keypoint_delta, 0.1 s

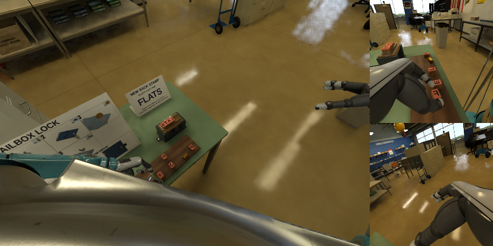R 410 328 307, -67 52 53, 64 4 77, 96, tips 15 -12 123, 21 106 124, 4 106 125. L -162 658 150, 47 79 -40, -65 1 -76, 18, tips 15 -24 124, 15 -71 125, 6 -43 74. Base. Head 16 57. Camera 726, 0 84 54, 100 0 0

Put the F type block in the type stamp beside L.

R500500500 L500500499503501504497501497t500500500i500500500m500500500 B500500500 E500500
